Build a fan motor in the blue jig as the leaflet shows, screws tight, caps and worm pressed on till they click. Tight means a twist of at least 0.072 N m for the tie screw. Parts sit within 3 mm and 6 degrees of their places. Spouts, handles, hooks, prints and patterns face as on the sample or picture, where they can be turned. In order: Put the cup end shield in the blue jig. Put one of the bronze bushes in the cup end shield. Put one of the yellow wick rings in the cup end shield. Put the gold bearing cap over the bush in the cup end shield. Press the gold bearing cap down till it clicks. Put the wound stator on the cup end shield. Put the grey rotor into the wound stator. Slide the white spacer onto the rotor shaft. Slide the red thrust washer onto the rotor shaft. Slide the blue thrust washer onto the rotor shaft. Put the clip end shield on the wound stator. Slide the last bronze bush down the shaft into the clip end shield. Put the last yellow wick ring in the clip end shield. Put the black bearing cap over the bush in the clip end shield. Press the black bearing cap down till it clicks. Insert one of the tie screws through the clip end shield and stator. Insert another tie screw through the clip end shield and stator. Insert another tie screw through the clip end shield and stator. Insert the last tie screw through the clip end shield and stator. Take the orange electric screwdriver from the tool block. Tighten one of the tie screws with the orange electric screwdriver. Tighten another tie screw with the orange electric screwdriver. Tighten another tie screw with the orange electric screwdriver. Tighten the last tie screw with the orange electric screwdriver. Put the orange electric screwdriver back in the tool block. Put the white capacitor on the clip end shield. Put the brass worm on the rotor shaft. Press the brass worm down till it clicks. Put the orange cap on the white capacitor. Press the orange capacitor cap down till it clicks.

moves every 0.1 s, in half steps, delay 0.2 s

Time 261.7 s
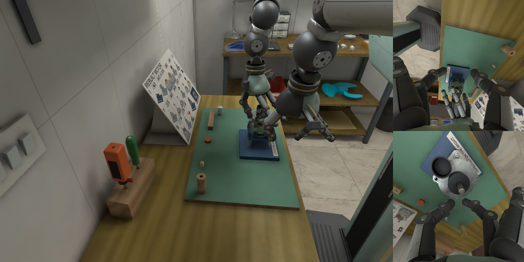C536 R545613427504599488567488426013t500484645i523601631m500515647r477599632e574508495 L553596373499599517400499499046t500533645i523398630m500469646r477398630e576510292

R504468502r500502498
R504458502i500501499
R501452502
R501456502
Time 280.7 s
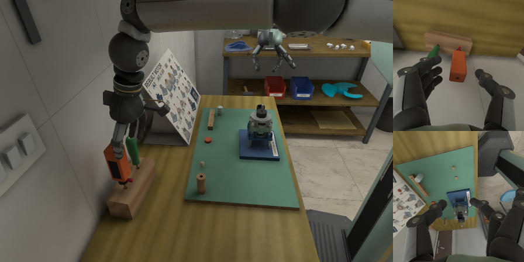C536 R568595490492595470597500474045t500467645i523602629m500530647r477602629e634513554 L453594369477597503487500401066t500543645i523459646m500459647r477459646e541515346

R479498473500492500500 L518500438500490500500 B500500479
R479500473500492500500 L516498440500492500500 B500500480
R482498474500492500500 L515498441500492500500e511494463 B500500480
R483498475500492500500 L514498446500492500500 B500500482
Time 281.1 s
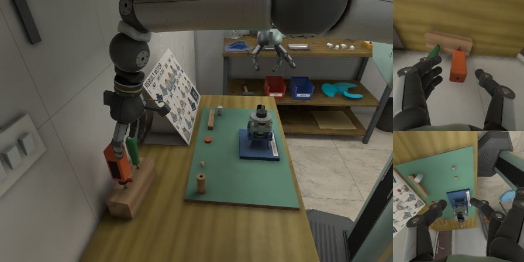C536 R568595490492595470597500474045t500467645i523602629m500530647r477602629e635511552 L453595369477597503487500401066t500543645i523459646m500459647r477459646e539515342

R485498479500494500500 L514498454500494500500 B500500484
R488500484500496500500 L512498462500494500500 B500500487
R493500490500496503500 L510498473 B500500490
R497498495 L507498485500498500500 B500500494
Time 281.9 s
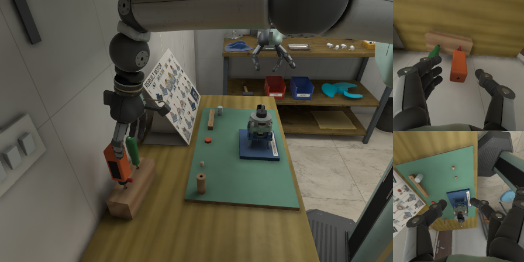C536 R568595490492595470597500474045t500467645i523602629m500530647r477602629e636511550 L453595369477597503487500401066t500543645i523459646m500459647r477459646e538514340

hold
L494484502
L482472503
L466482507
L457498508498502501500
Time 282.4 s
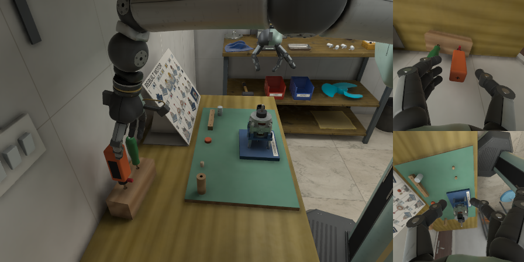C536 R568595490492595470597500474045t500467645i523602629m500530647r477602629e636511550 L451593369477597503487500401066t500543645i523459646m500459647r477459646e537513343

L469510507
L488514504
L499508498
L505500497501500502500
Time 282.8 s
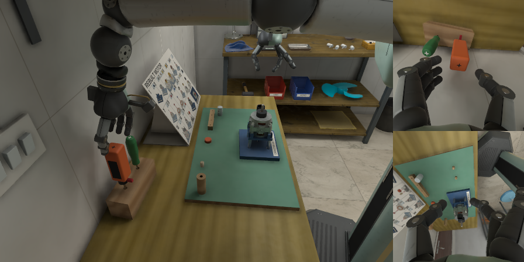C536 R568596491492595470597500474045t500467645i523602629m500530647r477602629e636511550 L444593371477597503487500401066t500543645i523459646m500459647r477459646e534517356

hold
hold
hold
hold
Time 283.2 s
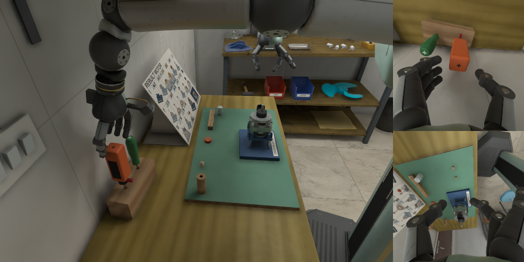C536 R568595490492595470597500474045t500467645i523602629m500530647r477602629e636510550 L443594370477597503487500401066t500543645i523459646m500459647r477459646e534517356

hold
L507496500
L508496501
hold
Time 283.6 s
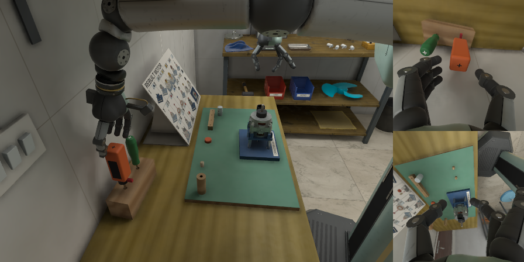C536 R568595490492595470597500474045t500467645i523602629m500530647r477602629e636511550 L443594370477597503487500401066t500543645i523459646m500459647r477459646e534517356

hold
hold
L507504500500506500500t500496500i500504500m500503500r500504500
L512510499500512500500t500495500i500505500m500505500r500505500
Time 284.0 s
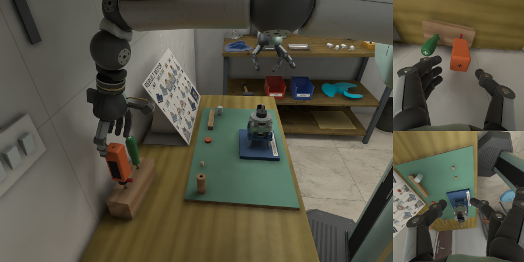C536 R568595490492595470597500474045t500467645i523602629m500530647r477602629e636511550 L443594371477597503487500401066t500543645i523459646m500459647r477459646e534517356

L512516499500512500500t500499500i500501500m500501500r500501500
L510522498500510500500t500491499i500504500m500505500r500504500
L507536500t500499500i500501500m500501500r500501500
L506546501t500495500i500503500m500503500r500503500
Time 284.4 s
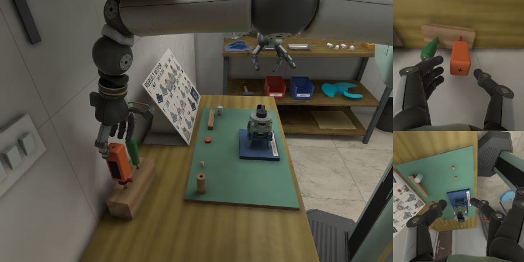C536 R568595490492595470597500474045t500467645i523602629m500530647r477602629e636510550 L445598371477597505478500402059t500539645i523463646m500462647r477463646e534518352

L506550501t500501500i500501500m500501500r500501500
L504548499m500501500
L504540499m500499500
L504528499
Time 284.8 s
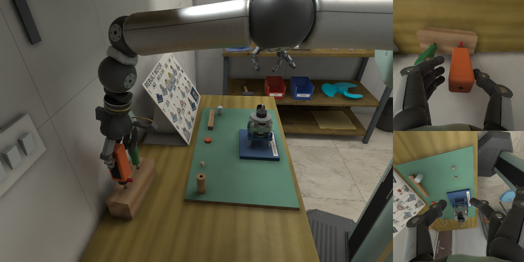C536 R568595490492595470597500474045t500467645i523602629m500530647r477602629e636511550 L445609371478597505478500402055t500537645i523464646m500465647r477464646e533524352

L504518499
L506512501
L506504501
hold
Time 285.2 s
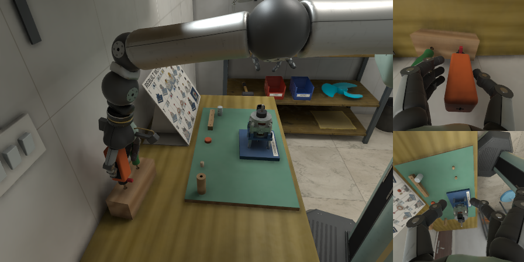C536 R568595490492595470597500474045t500467645i523602629m500530647r477602629e636510550 L445614371478597505478500402056t500538645i523464646m500464647r477464646e533527352

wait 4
Lt500498500i500502500m500502500r500502500
Lt500495500i500505500m500505500r500505500
hold
Lt500495500i500505500m500505500r500505500
Lt500495500i500505500m500505500r500505500
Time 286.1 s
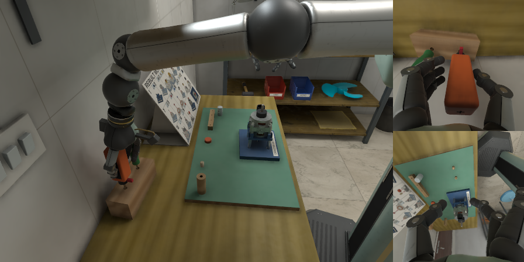C536 R568595490492595470597500474045t500467645i523602629m500530647r477602629e636511550 L445614371477597505478500402051t500535645i523467647m500466647r477467647e533527352

Lt500495500i500505500m500505500r500505500
Lt500499500i500505500m500505500r500505500
Lt500501500i500505500m500505500r500505500
Li500505500m500505500r500501500
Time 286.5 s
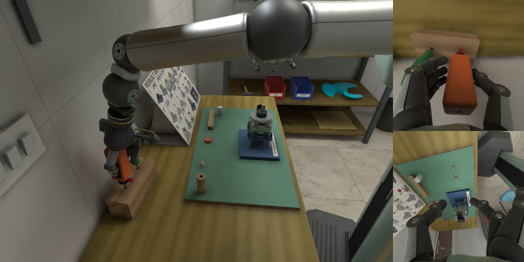C536 R568595490492595470597500474045t500467645i523602629m500530647r477602629e636511550 L445614371477597505478500402041t500531645i523473647m500472647r477472647e533527352

Li500505500m500501500r500499500
Li500505500
Li500505500
Li500501500m500501500r500501500
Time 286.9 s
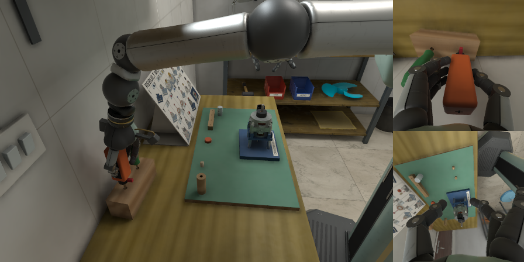C536 R568595490492595470597500474045t500467645i523602629m500530647r477602629e636511550 L445614371477597505478500402040t500533645i523478647m500475647r477474647e533527352

Lt500489498i500504499m500506499r500506499
Lt500483496i500507498m500509498r500509498
Lt500482495i500508497m500509497r500509498
Lt500481494i500510496m500511496r500509497
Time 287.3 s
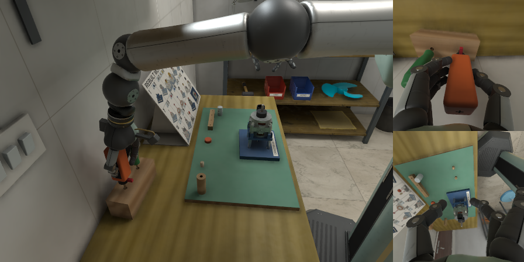C536 R568595490492595470597500474045t500467645i523602629m500530647r477602629e636511550 L445614371477597505478500402038t500531645i523479647m500475647r477475647e533527352

Lt500478493i500512496m500513496r500511497
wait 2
L504484499
L504468499
L504442499t500477492m500513496r500511497
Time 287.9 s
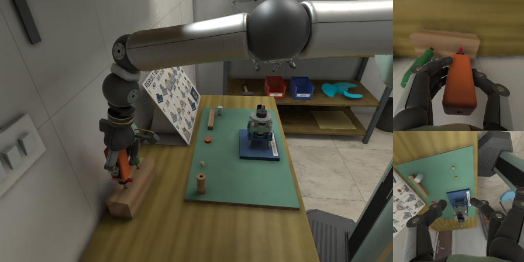C536 R568595490492595470597500474045t500467645i523602629m500530647r477602629e636511550 L445614371478597505478500403036t500530644i523480646m500476646r477476646e533526352

L507422500t500474490i500513495m500515495r500513496
L506420501t500471489i500515495m500517495r500515496
L510434500t500470488i500516494m500518494r500516495
L527462500
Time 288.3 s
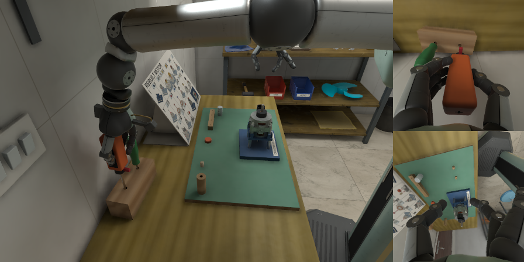C536 R568595490492595470597500474045t500467645i523602629m500530647r477602629e636510550 L445600371477597505478500403036t500529644i523480646m500476646r477476646e534519351

L550486501500498500500
L579498508500496500500
L597498520503496500500
L609498533502494499500e525496436
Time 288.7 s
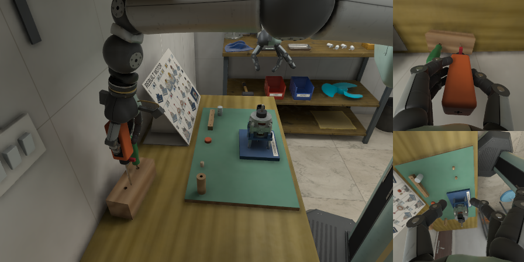C536 R568596490492595470597500474045t500467645i523602629m500530647r477602629e636511551 L454596372477597505479500402036t500529644i523480646m500476646r477476646e538515338

L616498550502492499500e519496457
L618498563502492499500e513492476
L612494568500490497500e506476498
L611490571500490497500e500468517
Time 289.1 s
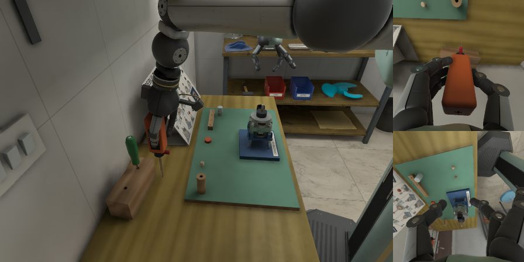C536 R568595490492595470597500474045t500467645i523602629m500530647r477602629e636511550 L478595381476597504484500401036t500529644i523480646m500476646r477476646e543514325

L609484575500490497500e496460532
L606478574500488497500e494454543
L600472576499488498500e493444556
L600468579499488498500e494442571
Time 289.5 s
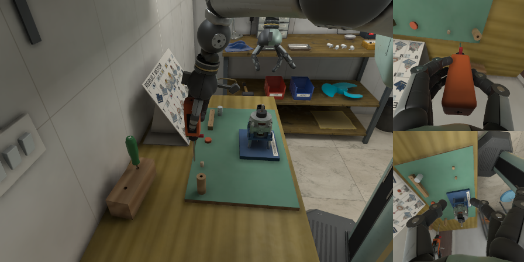C536 R568595490492595470597500474045t500467645i523602629m500530647r477602629e636511550 L500593397476597503493501400036t500529644i523480646m500476646r477476646e544506330

L595464580500488497500e502434579
L593460579502488499500e507436583
L590456579500490500500e517430591
L590452579499490498500e521436593
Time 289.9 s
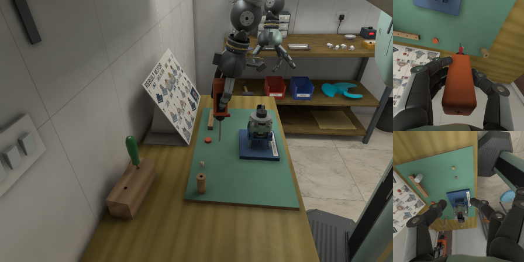C536 R568596491492595470597500474045t500467645i523602629m500530647r477602629e636511550 L520586415476597501502501400036t500529644i523480646m500476646r477476646e544492346

L587450578499490498500e525446590
L577458575502492499500e536446585
L570468568502494499500e535456578
L554486552e519482562
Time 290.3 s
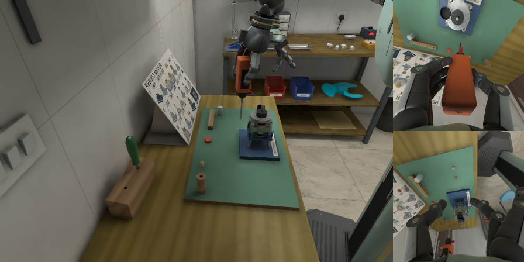C536 R568595491492595470597500474045t500467645i523602629m500530647r477602629e636510550 L539576433476597499509501400036t500529644i523480646m500476646r477476646e550478366

L538508537
L519522516500498500500
L507520503
L502510496
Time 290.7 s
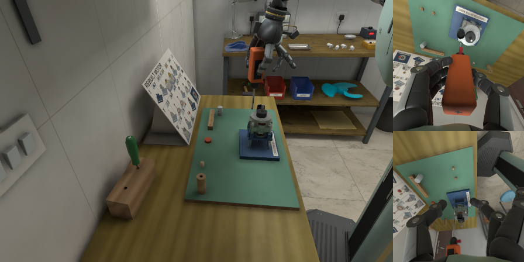C536 R568595491492595470597500474045t500467645i523602629m500530647r477602629e636511550 L547577443476597498511501401036t500529644i523480646m500476646r477476646e553476377

hold
L502496496
hold
hold
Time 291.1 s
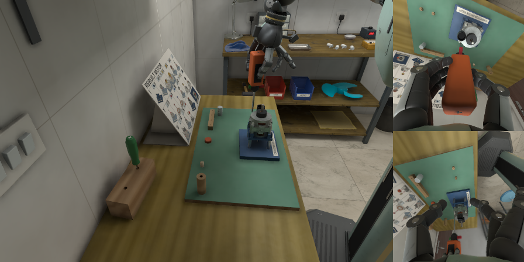C536 R568595491492595470597500474045t500467645i523602629m500530647r477602629e636510550 L548579442476597498511501401036t500529644i523480646m500476646r477476646e552477378

L500498497
hold
hold
hold
hold
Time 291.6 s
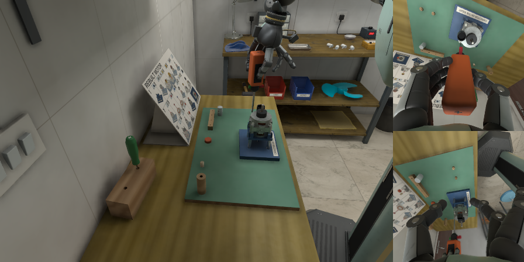C536 R568595491492595470597500474045t500467645i523602629m500530647r477602629e636510550 L547579442476597498511501401036t500529644i523480646m500476646r477476646e552477378

hold
L499496496
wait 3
L502502496
L502506496
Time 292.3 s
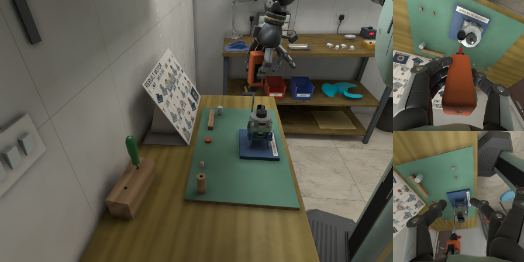C536 R568595491492595470597500474045t500467645i523602629m500530647r477602629e636510550 L547579442476597498511501401036t500529644i523480646m500476646r477476646e552477378

hold
L502498499
hold
hold
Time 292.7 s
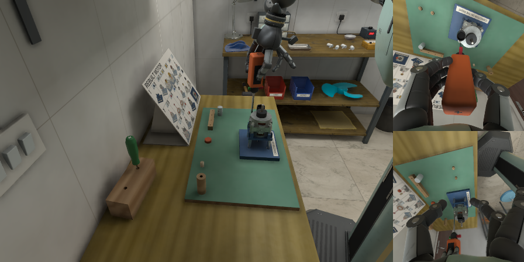C536 R568595491492595470597500474045t500467645i523602629m500530647r477602629e636510550 L547580442476597498511501401036t500529644i523480646m500476646r477476646e551478378

hold
L504498499
L506498501
hold
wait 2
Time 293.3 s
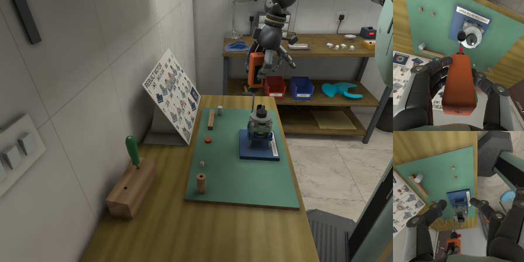C536 R568595491492595470597500474045t500467645i523602629m500530647r477602629e636510550 L547580443476597499511501401036t500529644i523480646m500476646r477476646e551478379

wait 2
L502500496
L502502496
L502504496
L502504496
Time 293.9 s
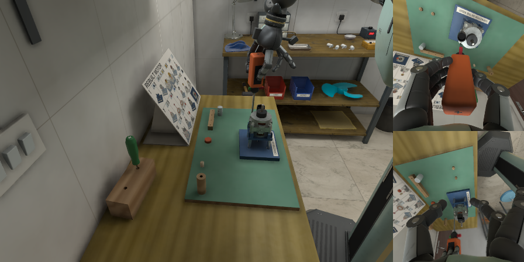C536 R568595491492595470597500474045t500467645i523602629m500530647r477602629e636510550 L547580442476597498511501401036t500529644i523480646m500476646r477476646e551478379

L503504498
L502504496
L500504497
hold
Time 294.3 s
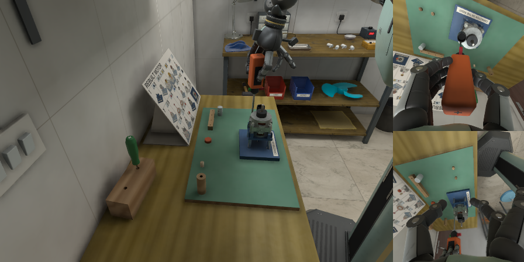C536 R568595491492595470597500474045t500467645i523602629m500530647r477602629e636510550 L548581442476597499511501401036t500529644i523480646m500476646r477476646e551479379

hold
hold
hold
L502506496
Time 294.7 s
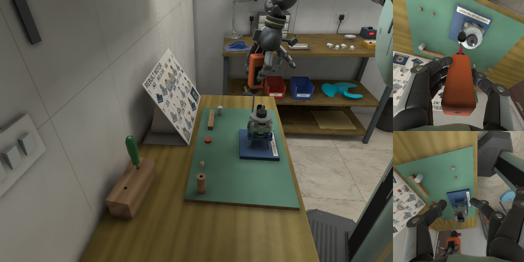C536 R568595491492595470597500474045t500467645i523602629m500530647r477602629e636511550 L547581443476597499511501401036t500529644i523480646m500476646r477476646e551479379

hold
L501508494
hold
hold
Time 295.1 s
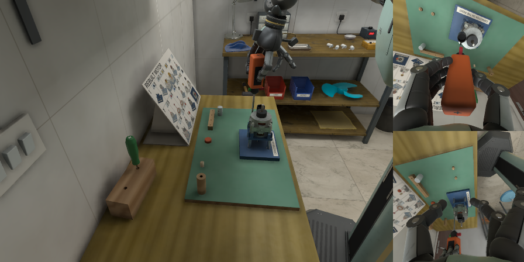C536 R568595491492595470597500474045t500467645i523602629m500530647r477602629e636511550 L548581443476597499511501401036t500529644i523480646m500476646r477476646e551479379

hold
hold
hold
hold
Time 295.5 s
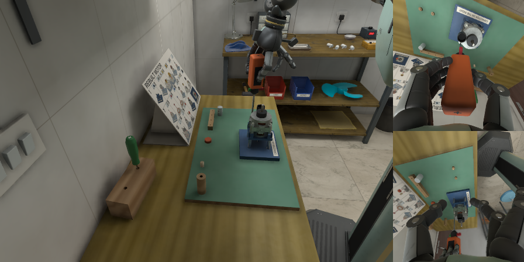C536 R568595491492595470597500474045t500467645i523602629m500530647r477602629e636511550 L547581443476597499511501401036t500529644i523480646m500476646r477476646e551479379

hold
hold
hold
L500506497
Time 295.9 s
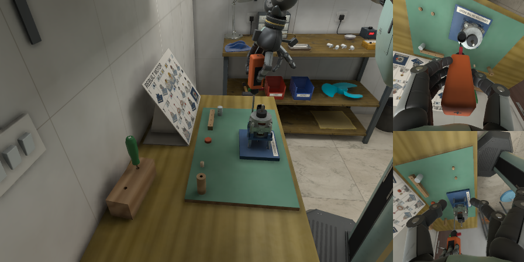C536 R568595491492595470597500474045t500467645i523602629m500530647r477602629e636511550 L547582443476597499511501401036t500529644i523480646m500476646r477476646e551479379

hold
hold
hold
L502506496
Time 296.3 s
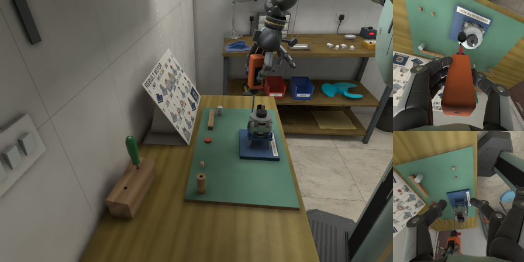C536 R568595491492595470597500474045t500467645i523602629m500530647r477602629e636511550 L547582443476597499511501401036t500529644i523480646m500476646r477476646e551479379

hold
hold
hold
L499508496
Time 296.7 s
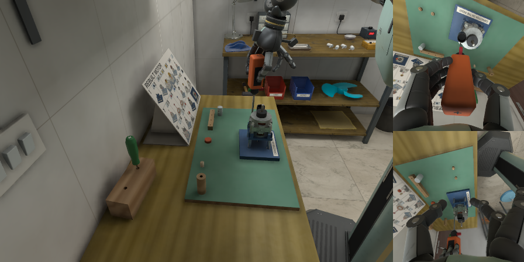C536 R568595491492595470597500474045t500467645i523602629m500530647r477602629e636511550 L548582443476597499511501401036t500529644i523480646m500476646r477476646e551479379

hold
hold
hold
hold
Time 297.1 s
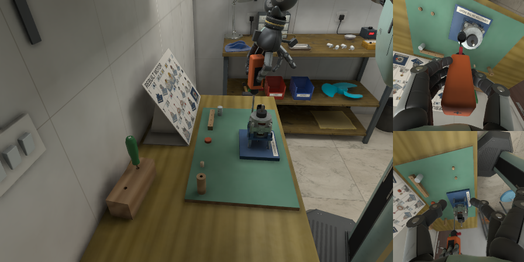C536 R568595491492595470597500474045t500467645i523602629m500530647r477602629e636511550 L547582443476597499511501401036t500529644i523480646m500476646r477476646e551479379

hold
hold
hold
hold
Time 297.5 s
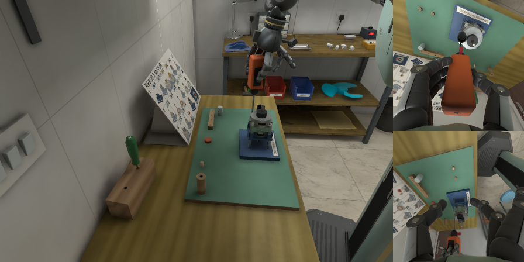C536 R568595491492595470597500474045t500467645i523602629m500530647r477602629e636511550 L547582443476597499511501401036t500529644i523480646m500476646r477476646e551479379

L502506496
hold
hold
L500506497
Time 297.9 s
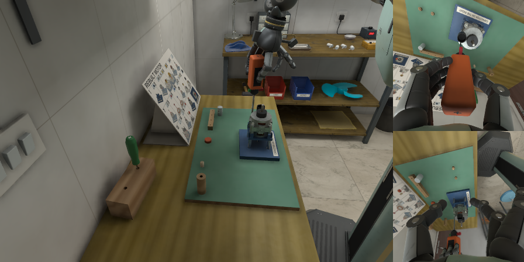C536 R568595491492595470597500474045t500467645i523602629m500530647r477602629e636511550 L547582443476597499511501401036t500529644i523480646m500476646r477476646e551480379

hold
Lt500471489i500517494r500517494
hold
hold
